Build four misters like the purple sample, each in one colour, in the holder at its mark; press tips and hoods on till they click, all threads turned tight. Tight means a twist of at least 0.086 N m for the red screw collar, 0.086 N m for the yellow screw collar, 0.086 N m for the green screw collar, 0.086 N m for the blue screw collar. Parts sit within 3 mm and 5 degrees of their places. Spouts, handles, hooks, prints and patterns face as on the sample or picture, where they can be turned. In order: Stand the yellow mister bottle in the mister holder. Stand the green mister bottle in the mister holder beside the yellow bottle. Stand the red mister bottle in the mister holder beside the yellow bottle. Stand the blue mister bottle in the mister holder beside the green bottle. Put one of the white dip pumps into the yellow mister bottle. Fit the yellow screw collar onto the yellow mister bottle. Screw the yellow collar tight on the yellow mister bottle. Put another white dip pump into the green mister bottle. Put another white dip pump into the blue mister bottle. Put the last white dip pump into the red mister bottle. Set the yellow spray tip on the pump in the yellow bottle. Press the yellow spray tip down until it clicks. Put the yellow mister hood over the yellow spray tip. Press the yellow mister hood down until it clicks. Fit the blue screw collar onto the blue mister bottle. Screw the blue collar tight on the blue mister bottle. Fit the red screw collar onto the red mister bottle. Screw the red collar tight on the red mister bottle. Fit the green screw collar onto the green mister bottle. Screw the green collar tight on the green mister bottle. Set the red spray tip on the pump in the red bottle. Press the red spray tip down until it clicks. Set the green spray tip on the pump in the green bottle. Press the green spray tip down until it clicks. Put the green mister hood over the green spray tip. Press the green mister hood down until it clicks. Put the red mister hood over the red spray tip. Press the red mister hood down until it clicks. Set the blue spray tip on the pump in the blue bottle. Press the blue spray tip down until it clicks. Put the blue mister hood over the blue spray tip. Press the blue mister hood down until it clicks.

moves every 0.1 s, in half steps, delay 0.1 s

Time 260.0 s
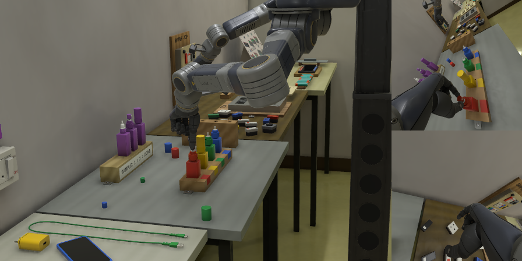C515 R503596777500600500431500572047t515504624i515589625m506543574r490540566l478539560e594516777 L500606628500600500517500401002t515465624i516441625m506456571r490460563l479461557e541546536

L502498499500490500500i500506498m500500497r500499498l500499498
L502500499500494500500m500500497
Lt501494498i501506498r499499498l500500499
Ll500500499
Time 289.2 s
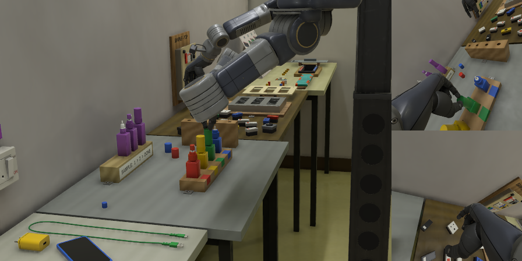C515 R503596777500600500431500572047t515504624i515589625m506543574r490540566l478539560e593516777 L512603666498600501567502426000t514464624i516442625m507457574r490460566l478461560e510561570

L481458525i499487500
L463468548500500500500t500508500
L443484571
L433504580e471486568
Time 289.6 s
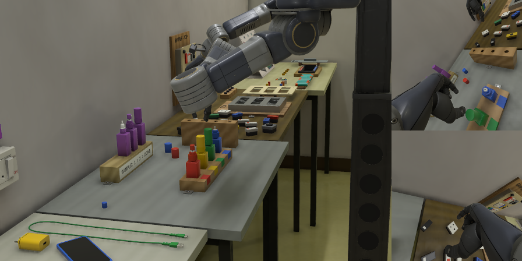C515 R504596777500600500431500572047t515504624i515589625m506543574r490540566l478539560e594516777 L505596674498600501567501426021t515479625i515428625m507457574r490460566l478461560e504558576

L431520581500500500500e477492566
L435540573e488506562
L443558564502500499500e497516556
L455576550502500499500e506528546
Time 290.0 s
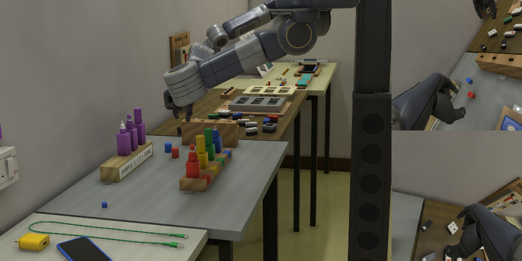C515 R503596777500600500431500572047t515504624i515589625m506543574r490540566l478539560e594516777 L491602691499600500567500426022t515479624i515427625m507457574r490460566l478461560e499556591

L467588536e512534536
L483582518e514532523
L496564506
L502536499
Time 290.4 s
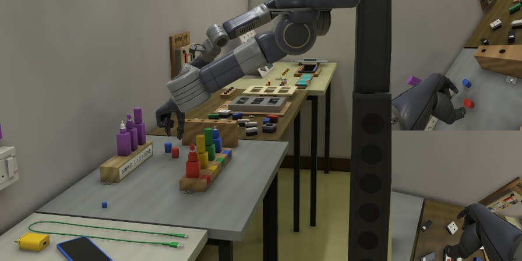C515 R503596777500600500431500572047t515504624i515589625m506543574r490540566l478539560e594516777 L484620698500600500567500426022t515479624i515427625m507457574r490460566l478461560e501562599

L501512497500500500500
hold
L501498497
hold
hold
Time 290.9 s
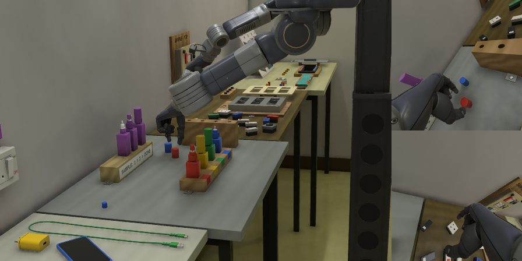C515 R503596777500600500431500572047t515504624i515589625m506543574r490540566l478539560e594516777 L484623699500600500567500426022t515479624i515427625m507457574r490460566l478461560e502564600

hold
hold
hold
L501500496
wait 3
L501512497
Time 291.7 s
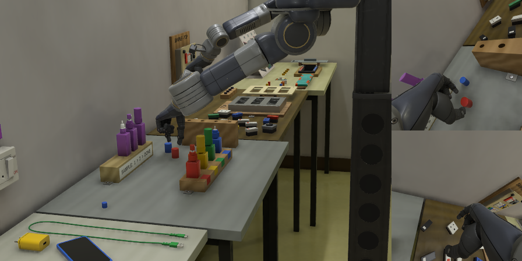C515 R503596777500600500431500572047t515504624i515589625m506543574r490540566l478539560e594516777 L484623698500600500567500426022t515479624i515427625m507457574r490460566l478461560e502564599

L503526497
L503532497
L501530497
L501522497
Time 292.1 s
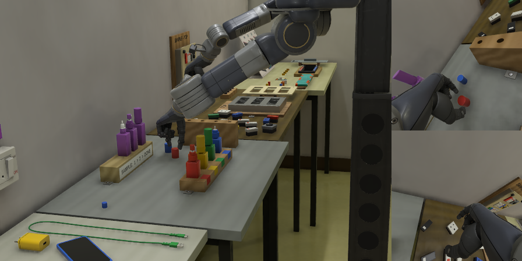C515 R503596777500600500431500572047t515504624i515589625m506543574r490540566l478539560e594516777 L484627698500600500567500426022t515479624i515427625m507457574r490460566l478461560e504567600

L501514497
L501506497
hold
hold
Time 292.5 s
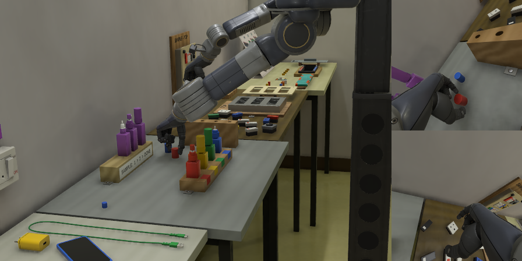C515 R503596777500600500431500572047t515504624i515589625m506543574r490540566l478539560e594516777 L484631698500600500567500426022t515479624i515427625m507457574r490460566l478461560e505569600

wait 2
L502500499t500491500i500508500
L502502499t500497500i500502500
L502502499t501493499i501505499m500500499r500500499l501500499
Lt500496500i500505500m500499500r500501500l501500500
Li500503500r500501500
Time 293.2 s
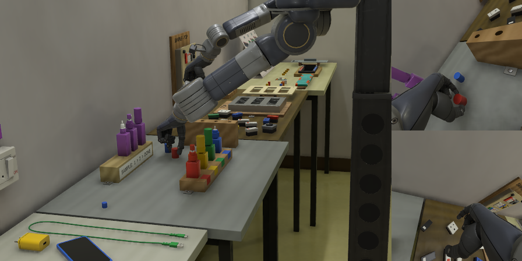C515 R503596777500600500431500572047t515504624i515589625m506543574r490540566l478539560e594516777 L485632698500600500567500426015t515474624i515432625m507457574r490460566l479461560e505569600

L501494497t500497500i500503500
L501474496t500498499r500499500e491484497
L501448491t501494498i501506498m500500498r500499498l500500498e484474490
L507424475t501490497i502510497m500500497r500500497e485468473
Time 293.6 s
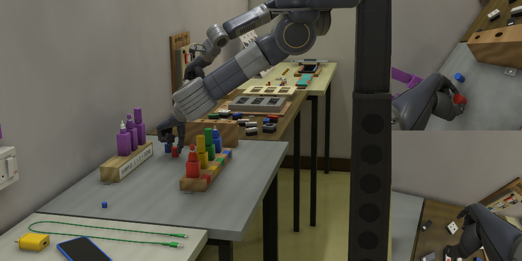C515 R503596777500600500431500572047t515504624i515589625m506543574r490540566l478539560e594516777 L485629698500600500567500426011t515471624i515434625m507456574r490460566l479461560e504568600

L511410456m500500497r500500497l501500497e488466456
L515412436i501509498m500500497r500500497e493468439
L519424421m500500497r500500497l501500497e500470427
L520434412m500500497r500500497e509472417
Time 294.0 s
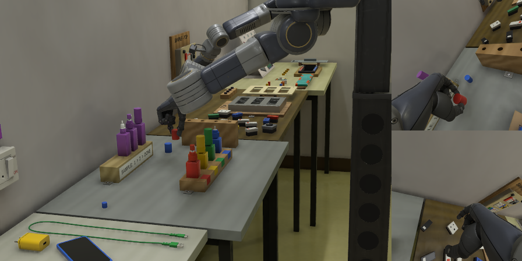C515 R503596777500600499431500572047t515504624i515589625m506543574r490540566l478539560e594516777 L487610688500600500567500426010t516470624i516435625m507456570r490460562l479461556e502559586

L522442405m500500497r500500497l500500498e520476412
L523452400m500500497r500500497l500500498e532480404
L523460396e544478400
L525466395m500500497r499499498l500499498e556478398
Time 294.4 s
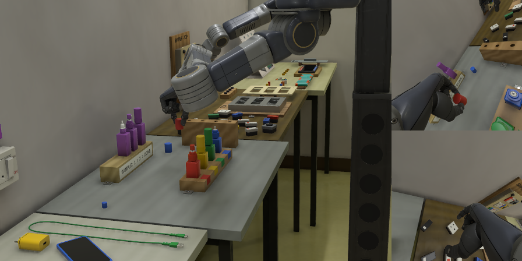C515 R503596777500600499431500572047t515504624i515589625m506543574r490540566l478539560e594516777 L491598667500600500567501426010t516470624i516435625m507456566r491460559l479461553e509554565

L527472393e571480400
L526480391e590484400
L526490391m500499499r500498499l500499499e606480405
L525504400e612482418
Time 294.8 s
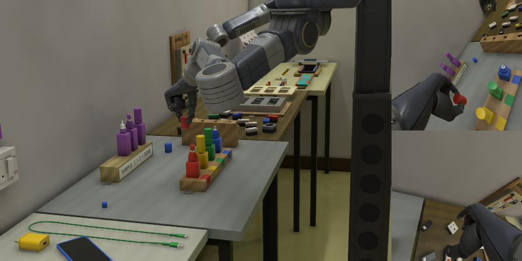C515 R503596777500600500431500572047t515504624i515589625m506543574r490540566l478539560e594516777 L496593647500600500567500426010t516470624i516435625m507456563r490459557l479460552e522552549

L521516414e610490437
L513526443e579500464
L507532475e540510487
L502524493500500500500e514510498
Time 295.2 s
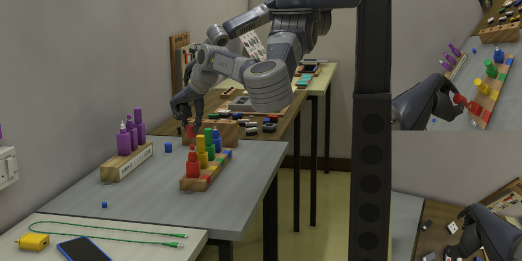C515 R504596776500600500431500572047t515504624i515589625m506543574r490540566l478539560e594516777 L501596628500600500567500426010t516470624i516435625m507455563r490458556l478459551e545550535

hold
hold
hold
hold
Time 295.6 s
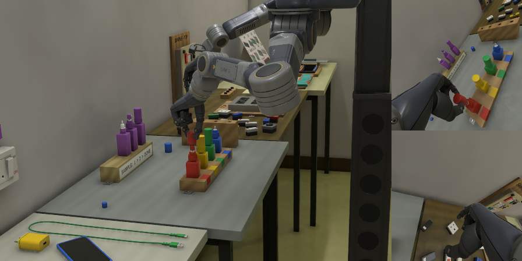C515 R503596777500600500431500572047t515504624i515589625m506543574r490540566l478539560e593516777 L500599628500600500567500426010t516470624i516435625m507455563r490458556l478459551e547551535

hold
hold
hold
L501512497501500502500
L501526497
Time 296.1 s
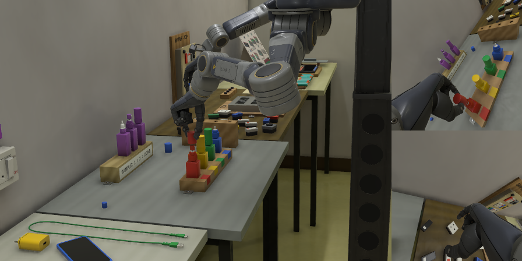C515 R503596777500600500431500572047t515504624i515589625m506543574r490540566l478539560e594516777 L500599628500600500567500426010t516470624i516435625m507455563r490458556l478459551e547551535

L501530497501500502500
L502528499
L502522499
L502514499
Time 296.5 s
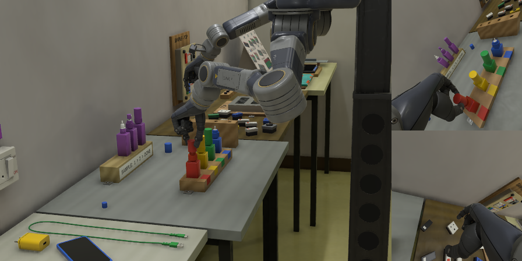C515 R503596777500600500431500572047t515504624i515589625m506543574r490540566l478539560e594516777 L500606627499600501567501426010t516470624i516435625m507455563r490458556l478459551e550555535

L502506499
hold
hold
L502498499t500495499i500505499
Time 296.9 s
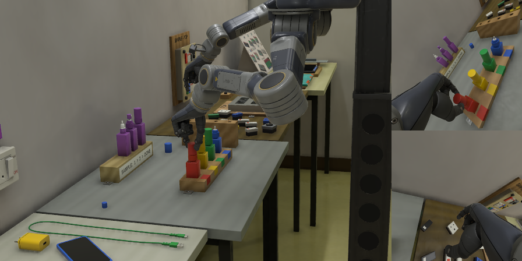C515 R503596777500600500431500572047t515504624i515589625m506543574r490540566l478539560e594516777 L500607627499600501567501426010t516470624i516435625m507455563r490458556l478459551e550556536

L502492499t499500500i500501500
L502480499t500502500i500499500
L502472499t500503500i500497500
L504472499t500503500i500496500
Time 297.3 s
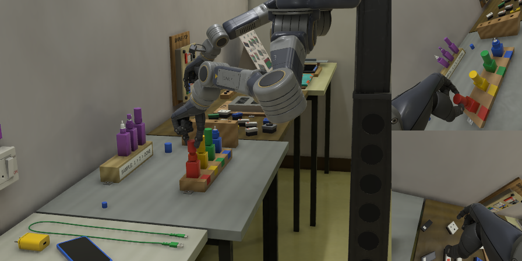C515 R503596777500600500431500572047t515504624i515589625m506543574r490540566l478539560e594516777 L500604627499600501567501426013t515472624i515434625m507455563r490458556l478459551e550555535

L501480497t500503500m500500501
L502488499t500503500i500498500m500501505r500500503l500500503
Lt500503500m500501506r500501504l500501503
Li500499500m499500506r500502507l501502506
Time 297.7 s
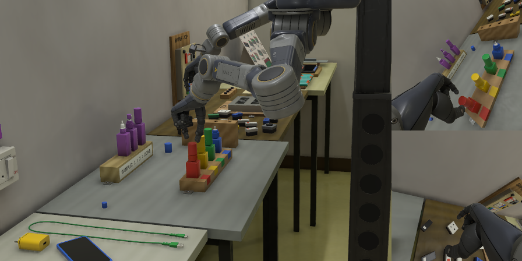C515 R503596777500600500431500572047t515504624i515589625m506543574r490540566l478539560e594516777 L501600627499600501567501426018t515476624i515430625m507456566r490458558l478459553e549552535

Lm499500506
Lm500500502r500501505l500500503
Lm500500502r500500502l500500502
Lt500497501i500504500m500500503r500500502l500500502
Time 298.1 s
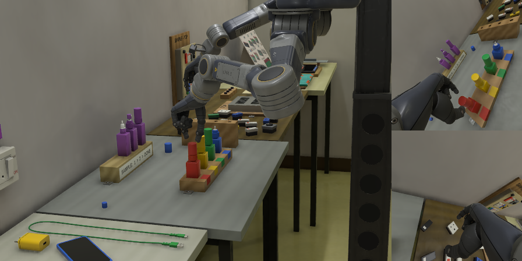C515 R503596777500600500431500572047t515504624i515589625m506543574r490540566l478539560e594516777 L501600627499600501567501426020t515477624i515429625m506456571r490460565l479460558e549552535

Li500505500
L499502498t500496500i500505500
Lt500495500i500505500
Lt500495500i500505500
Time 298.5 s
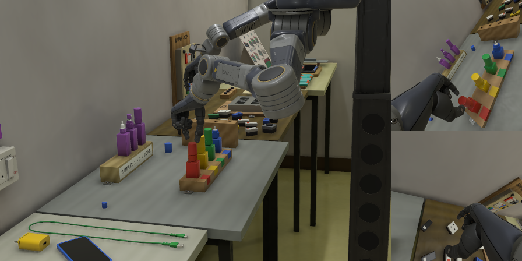C515 R503596777500600500431500572047t515504624i515589625m506543574r490540566l478539560e594516777 L500601627499600501567501426014t515474624i515434625m506456574r490460566l479461560e549552535

Lt500495500i500505500
Lt500495500i500505500
Lt500495500i500505500
Lt500495500i501505500
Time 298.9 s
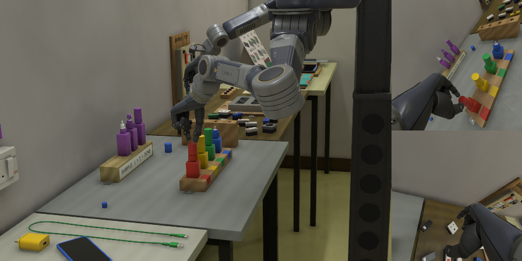C515 R503596777500600500431500572047t515504624i515589625m506543574r490540566l478539560e594516777 L500601627499600501567501426004t515467625i516440626m506456574r490460566l479461560e549553535

L502504499t500495500i501506500
L502512499t500495500i501506500
L502514499t500495500i501505500
L502514499
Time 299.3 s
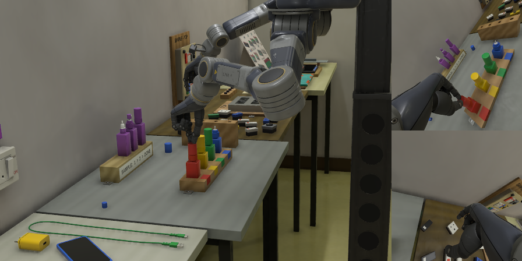C515 R503596777500600500431500572047t515504624i515589625m506543574r490540566l478539560e594516777 L500602628498600501567502426000t515462625i517446626m506456574r490460566l479461560e549553535

L501520497t501492497i501508497m500500499r500500499l500500499
L501524496t501492497i501508497m500500497r500500498l500500498
L499528496t501490496i501507497r500500497l501500497
L499530496t502488496i501506497m500500497r500500497
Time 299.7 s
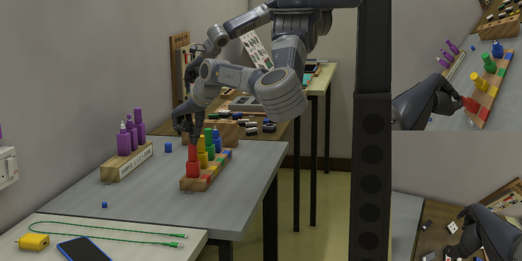C515 R504596777500600500431500572047t515504624i515589625m506543574r490540566l478539560e593516777 L501603628498600501567503426000t514463625i517452624m506456572r490460565l478461558e550554535

L501532496t502486496i501507497m500500497r500500497l500500498
Lt503485495m500500497l500499498
Lt503484495i502508496m500500497r500499498
L499534496t504483494i502509495m500500497r500499498l500499498
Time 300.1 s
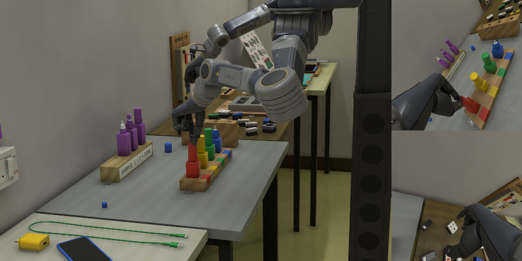C515 R504596777499600500431500572047t515504624i515589625m506543574r490540566l478539560e593516777 L501603628497600501567503426000t513463625i517454624m506456569r490460561l479460555e549555535

Lt504482494i502510495r500499498
Lt503480493i501511494m500500498r500499498l500500498
L500534494
Lt504479492i499511494m500499498r499499498l500499499
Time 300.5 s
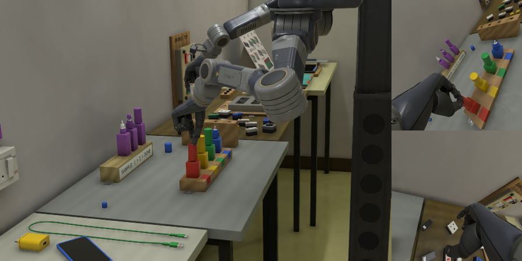C515 R504596777499600500431500572047t515504624i515589625m506543574r490540566l478539560e593516777 L501603628498600501567503426000t513462624i520456623m506456566r490459559l478459553e549555535

Lt505478492i500512494
L496518495t505482493i500508495m501500500
L496496493t505494497i499495500m500501504r500502503l501502502
L486474490t505508500i497481503m500502508r500502507l501502505e492474494
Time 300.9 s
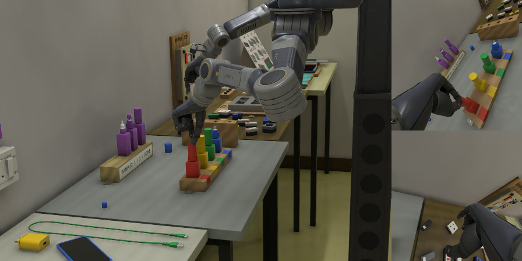C515 R504596777500600500431500572047t515504624i515589625m506543574r490540566l478539560e593516777 L501603628499600501567501426000t510461624i518456622m507455565r490458558l478459552e549554535

L477458486t504512501i497480502m500501508l500501504e489462491
L458462474i498484502m500500502r500500504l500500502
L432476459t501506501i499493501m500500502r500500502l500500502
L413490450500500500500r500500502
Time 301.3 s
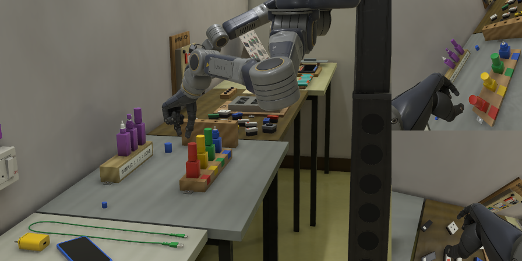C515 R504596777500600500431500572047t515504624i515589625m506543574r490540566l478539560e594516777 L490596622499600500567501426012t515472624i515434625m507457572r490460565l478460557e546546534

L406504448m500500502
L406514448l501500501
L408520450500500500500
L412528448e466512517
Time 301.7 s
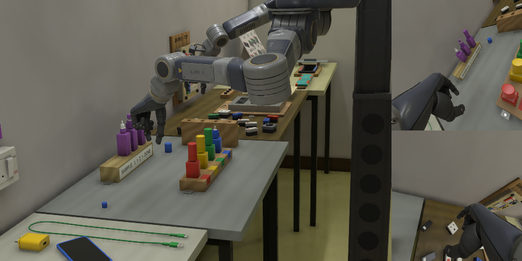C515 R503596777500600500431500572047t515504624i515589625m506543574r490540566l478539560e594516777 L472597612500600501567501426013t515473625i515433626m507457574r490460566l479461559e543545535

L413534450e464514520
L415542452e462522525
L420552454
L428566458
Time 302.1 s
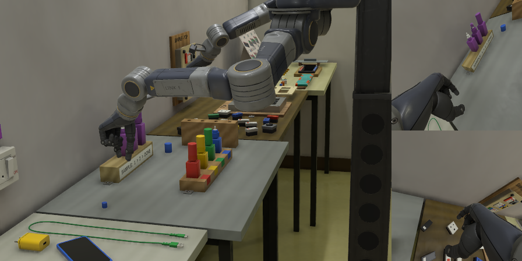C515 R503596777500600500431500572047t515504624i515589625m506543574r490540566l478539560e594516777 L453606601500600501567500426013t515473625i515433626m507457574r490460566l479461559e535549539

L440578464
L460576475
L481566487498500501500e483524524
L494542496e490516516
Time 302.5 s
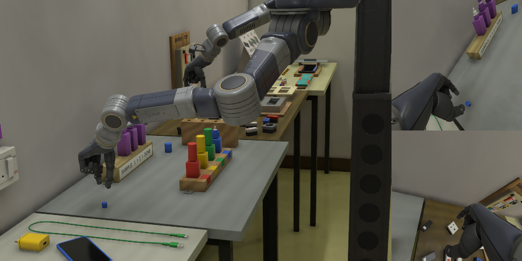C515 R503596776500600500431500572047t515504624i515589625m506543574r490540566l478539560e594516777 L441622595500600501567500426013t515473625i515433626m507457574r490460566l479461559e529558547

L502516499e496508508
L503502501500498500500
L502498499
hold
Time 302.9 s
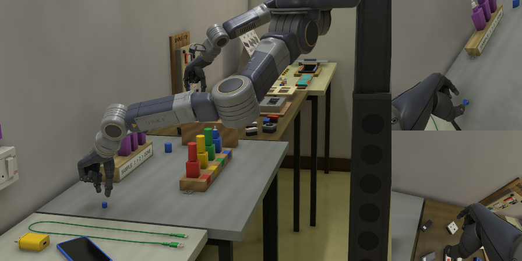C515 R503596777500600500431500572047t515504624i515589625m506543574r490540566l478539560e594515777 L441626595501600500568500426013t515473625i515433626m507457574r490460566l479461559e528560548

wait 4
L503498501
hold
hold
L502500499
L503512501
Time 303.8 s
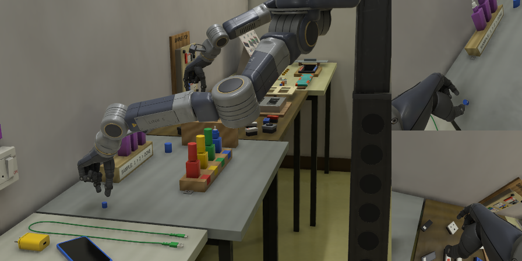C515 R503596776500600500431500572047t515504624i515589625m506543574r490540566l478539560e594516777 L441626595500600500568500426013t515473625i515433626m507457574r490460566l479461559e528560548

L503524501501502502500
L503530501
L503528501
L502522499
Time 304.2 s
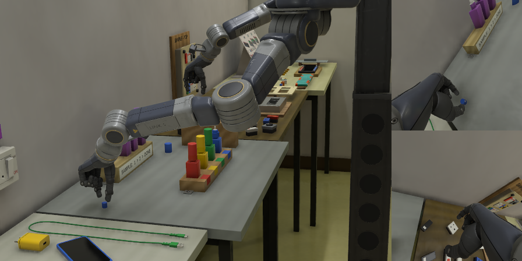C515 R503596776500600500431500572047t515504624i515589625m506543574r490540566l478539560e594516777 L441630595500600500567500426013t515473625i515433626m507457574r490460566l479461559e528563550

L502514499
L502506499
hold
hold
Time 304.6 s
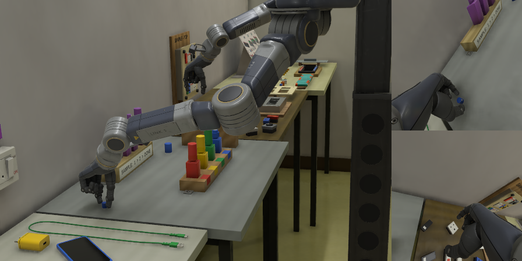C515 R503596777500600500431500572047t515504624i515589625m506543574r490540566l478539560e594516777 L441634595500600500567500426013t515473625i515433626m507457574r490460566l479461559e528565551

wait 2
L502500499t500494500i501506500
L504502499
Lt500495500i501506500
Lt500495500i500506500
Lt500495500
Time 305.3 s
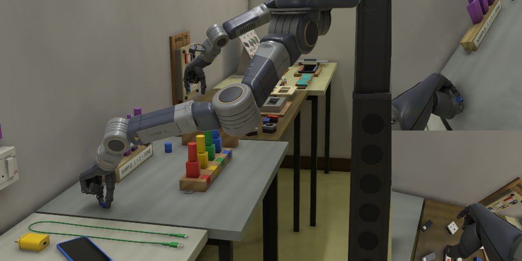C515 R503596776500600500431500572047t515504624i515589625m506543574r490540566l478539560e594516777 L441634595500600500567500426005t515468625i516439626m507457574r490460566l479461559e528565551

Lt500498499i500503499
Lt500495498i501506498m500500498r500499498l500500499
L502496499m500500497r500500497l500500497
L503476501t500493498i501507498m500500497r500500497
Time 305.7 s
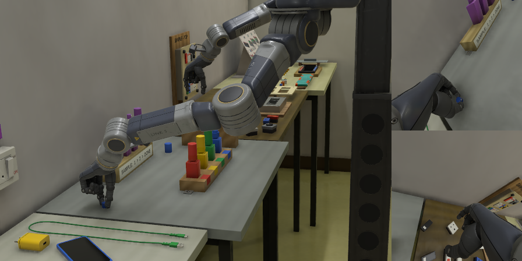C515 R503596777500600500431500572047t515504624i515589625m506543574r490540566l478539560e594516777 L441634595500600500567500426003t515467625i516441626m507457574r490460566l479460559e528565551

L506452506500502500500m500500497r500500497l500500498e497472484
L519430521500504500500m500500497r500500497l500499498e500460475
L536420539500508500500m500500497r500500497
L551426553500514500500
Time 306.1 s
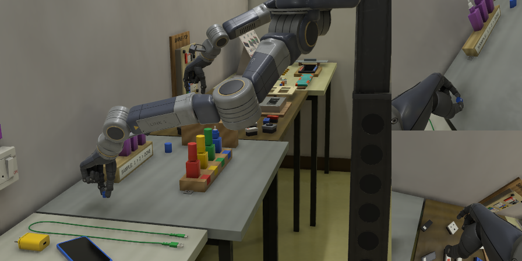C515 R503596776500600500431500572047t515504624i515589625m506543574r490540566l478539560e594516777 L442625597500600500566500425002t515466624i516442626m507456570r490460562l478460555e529560548

L558436563499518498500m500499498r500499498l501500499
L562446568499518498500e498470488
L563452572500516500500e494472494
L564458574500516500500e491480499
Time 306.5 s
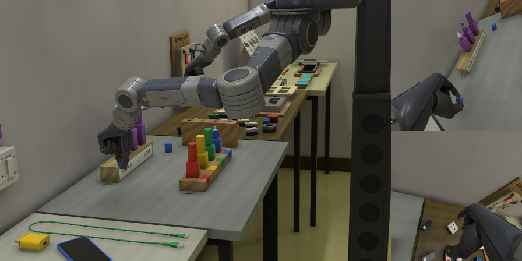C515 R503596776500600500431500572047t515504624i515589625m506543574r490540566l478539560e594516777 L454611611500600500557500418003t515466624i516442626m507456567r490459559l479460554e530553543

L566464575502518499500e486482502
L569468577502518499500
L569470577499518498500
L569474577499518498500
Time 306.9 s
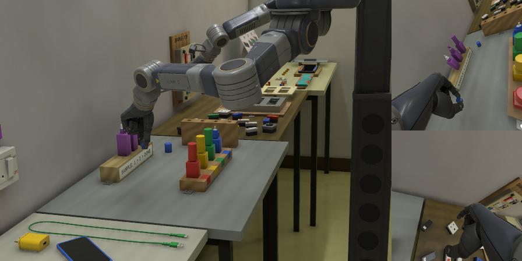C515 R503596777500600500431500572047t515504624i515589625m506543574r490540566l478539560e594516777 L468603627500600500546500411003t515466624i516442626m507455567r490459559l479460554e528549543

L569476579502518499500e466488524
L569478579502518499500e462488527
L569482579500516500500e457490535
L571484578500516500500e453492542
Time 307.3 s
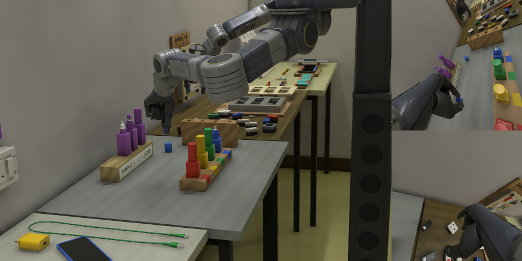C515 R503596777500600500431500572047t515504624i515589625m506543574r490540566l478539560e594516777 L483597645500600500533500406003t515466624i516442626m507455567r490459559l479460554e521546548

L571486578500518500500e451496549
L569490579502518499500e450498560
L569492579502518499500
L571496578500516500500
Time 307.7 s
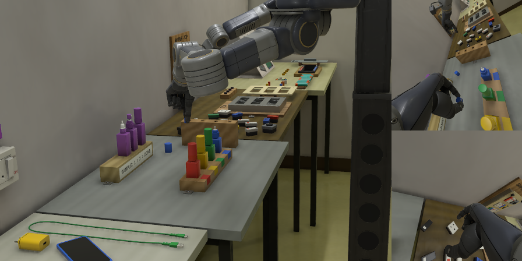C515 R503596777500600500431500572047t515504624i515589625m506543574r490540566l478539560e594516777 L498595662500600500520500402003t515466624i516442626m507455567r490459559l479460554e510544559

L571500578500516500500
L567510573502512499500e464508585
L557518561502508499500e476514575
L537526538e489518550
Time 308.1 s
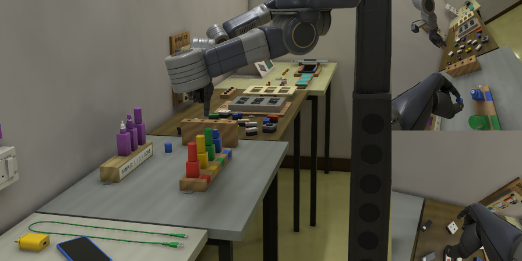C515 R503596777500600500431500572047t515504624i515589625m506543574r490540566l478539560e594516777 L514595680500600499509499400003t515466624i516442626m507455567r490459559l479460554e500546577

L518530515e498518521
L505520503e502512506
L501506497e503506501
Le502504499
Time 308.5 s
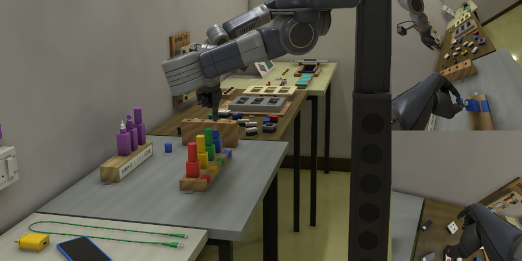C515 R503596777500600500431500572047t515504624i515589625m506543574r490540566l478539560e594516777 L518601685501600500507500400003t515466624i516442626m507455567r490459559l479460554e499549584

hold
hold
L501498497
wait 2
Lt502493498r500499499
